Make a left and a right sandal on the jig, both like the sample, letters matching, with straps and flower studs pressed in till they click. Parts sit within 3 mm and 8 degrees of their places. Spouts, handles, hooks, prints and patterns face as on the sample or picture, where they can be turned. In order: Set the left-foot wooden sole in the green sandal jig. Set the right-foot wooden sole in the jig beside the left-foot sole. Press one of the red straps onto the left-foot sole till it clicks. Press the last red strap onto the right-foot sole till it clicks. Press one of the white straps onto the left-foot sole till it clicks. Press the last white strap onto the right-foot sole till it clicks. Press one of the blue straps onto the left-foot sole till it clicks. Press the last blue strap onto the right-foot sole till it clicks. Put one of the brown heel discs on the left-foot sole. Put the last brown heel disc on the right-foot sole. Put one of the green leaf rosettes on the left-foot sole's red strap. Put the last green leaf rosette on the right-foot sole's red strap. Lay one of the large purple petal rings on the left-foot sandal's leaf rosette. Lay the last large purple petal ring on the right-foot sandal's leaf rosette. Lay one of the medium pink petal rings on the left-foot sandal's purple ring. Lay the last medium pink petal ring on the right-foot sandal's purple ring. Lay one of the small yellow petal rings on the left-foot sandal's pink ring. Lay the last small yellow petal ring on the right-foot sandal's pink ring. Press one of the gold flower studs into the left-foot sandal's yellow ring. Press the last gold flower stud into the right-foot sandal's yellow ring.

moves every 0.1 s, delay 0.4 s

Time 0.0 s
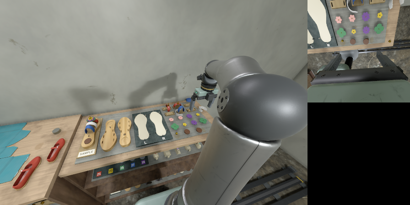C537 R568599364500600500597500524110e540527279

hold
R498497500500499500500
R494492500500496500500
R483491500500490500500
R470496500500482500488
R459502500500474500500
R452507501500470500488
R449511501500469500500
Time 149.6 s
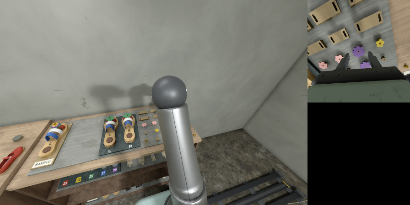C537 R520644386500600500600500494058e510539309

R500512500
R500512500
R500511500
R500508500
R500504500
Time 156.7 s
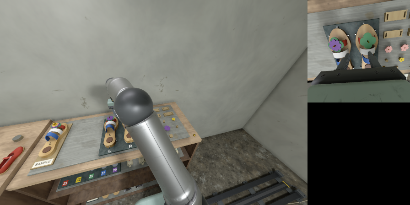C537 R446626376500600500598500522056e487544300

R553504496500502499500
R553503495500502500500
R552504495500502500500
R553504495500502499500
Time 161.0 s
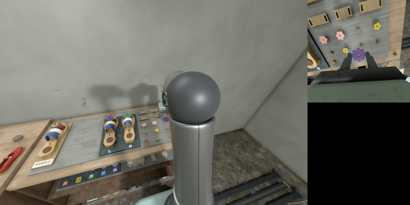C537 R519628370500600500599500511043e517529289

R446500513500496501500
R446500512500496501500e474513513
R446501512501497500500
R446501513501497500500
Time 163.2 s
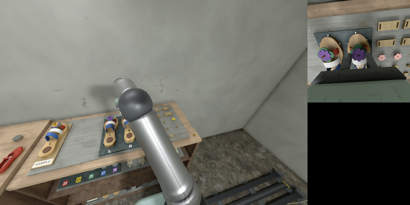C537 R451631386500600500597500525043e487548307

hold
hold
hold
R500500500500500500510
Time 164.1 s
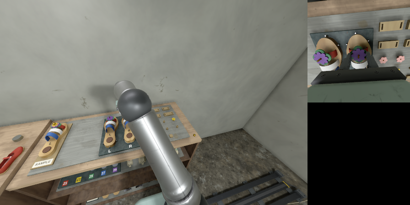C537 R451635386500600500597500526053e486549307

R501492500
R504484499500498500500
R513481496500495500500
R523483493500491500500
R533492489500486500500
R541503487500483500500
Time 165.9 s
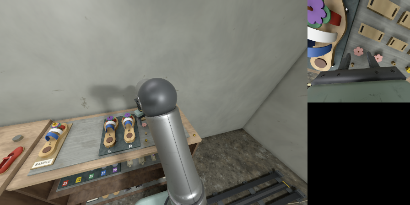C537 R482645376500600500575500566050e502538302

R500509500500501500500
R499512500
R499513499
R500511500
R500508500
R500504500
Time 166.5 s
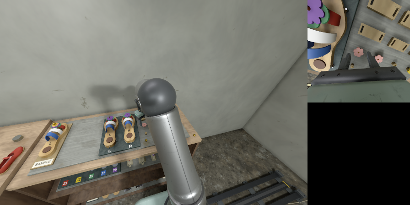C537 R482646376500600500576500566050e502539303

hold
hold
R500500500500500500468
hold
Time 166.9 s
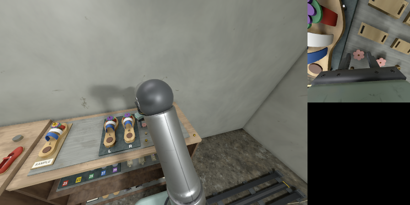C537 R482651376500600500576500565050e500540305

hold
hold
hold
hold
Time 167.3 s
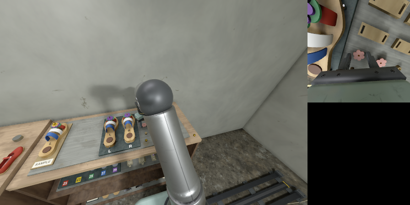C537 R482651376500600500576500565035e500540305

R500493500
R500484500
R500471500
R499462500
R492461500500502500500
R483466501500504500500
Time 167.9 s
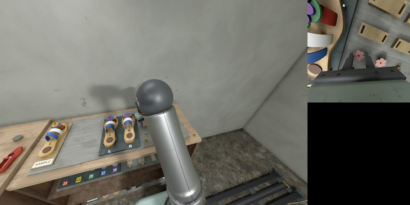C537 R482650376500600500576500565033e501540304

R468473501500507500500
R457481501500509500500
R450490502500511500500
R448495502500512500500
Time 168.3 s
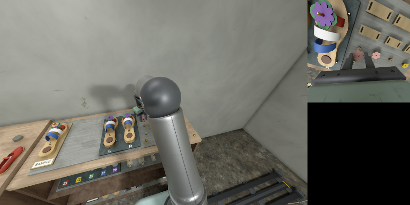C537 R480635376500600500577500564033e504536299

R447497502500511500500e471517506
R447497502500511500500e470519507
R448498502500512500500e471520508
R449499502500511501500e472522509
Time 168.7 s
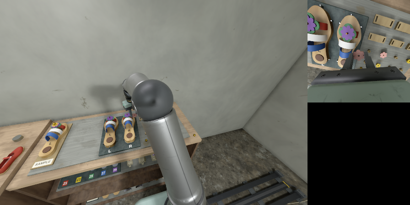C537 R463626377500600500584500554033e498538299

R452502501500510501500
R458506501500509501500
R472510501500506500500
R486512501500503500500
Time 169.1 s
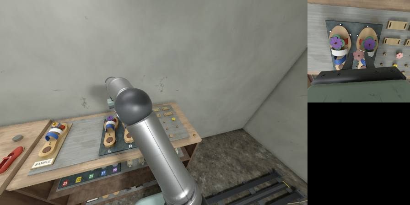C537 R440625378501600500593499538033e485546302

R495508501
hold
R500500500
hold
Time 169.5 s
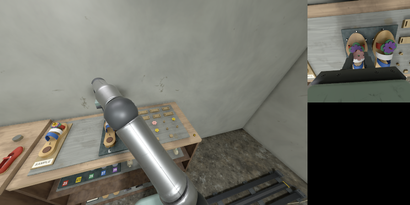C537 R422627378501600500597500525033e475556306

R500500500500501500500
hold
hold
R501503500
R501506499
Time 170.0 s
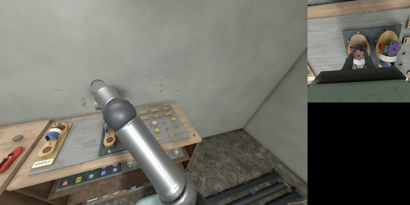C537 R421629378500600500597500524033e474557306

R500507499
R500508500
R500509501
R500508500
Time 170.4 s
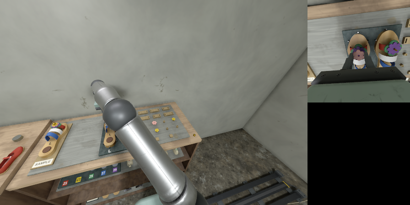C537 R421630378500600500597500524033e474557306

hold
R500501500
hold
hold
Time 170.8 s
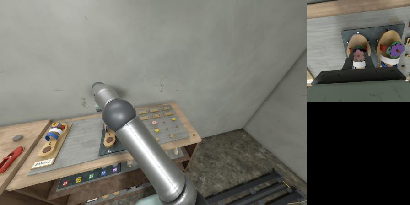C537 R421634378500600500597500524033e473558306

hold
R500500500500500500511
hold
hold
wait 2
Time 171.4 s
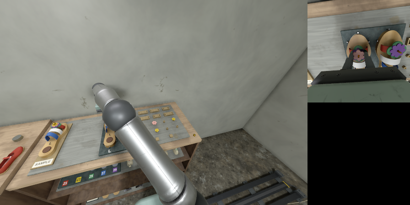C537 R421634378500600500597500524033e473558307

hold
R501493500
R504486500
R515481500500499500500
R527482501500497500503
R539488502500495500500
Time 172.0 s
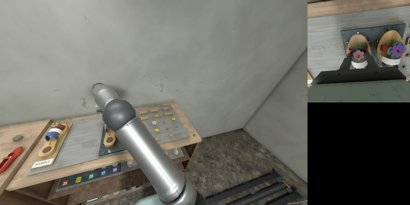C537 R421634378500600500597500524044e473558306

R547496502500494500500
R551502502500494500500
R552504501500493500503
R552506502500493500500
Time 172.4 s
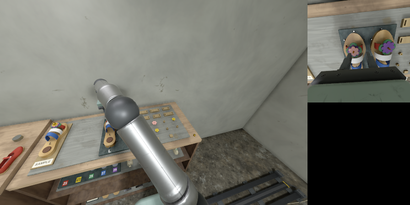C537 R428627378500600500597500526047e478553305

R552506502500494500500
R551506502500494499500e519489495
R551505502500494499500e518491496
R551505502500494500500e519492498
